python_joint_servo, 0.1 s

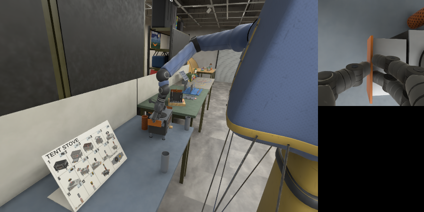R joints 90 47 -124 119 -58 -33 -121, 654 -299 221, 29 -10 -95, 12 -98 14, 0, tips 0 -10 176, 15 9 178, -15 10 178. Torso joints 899. Base. Camera 182 664 721, 39 -85 -34, -90 -43 5
arm.servo_j([1.574, 0.826, -2.163, 2.074, -1.018, -0.584, -2.115])
arm.gripper.move(0.000)
arm.move_thumb(0.000, -0.010, 0.176)
arm.move_index(0.015, 0.009, 0.178)
arm.move_middle(-0.015, 0.010, 0.178)
torso.move(0.899)
base.move(0.000, 0.000, 0.000)

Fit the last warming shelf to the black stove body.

arm.servo_j([1.566, 0.824, -2.163, 2.068, -1.012, -0.588, -2.121])
arm.move_thumb(0.000, 0.012, 0.163)
arm.move_index(0.015, -0.012, 0.167)
arm.move_middle(-0.015, -0.010, 0.168)
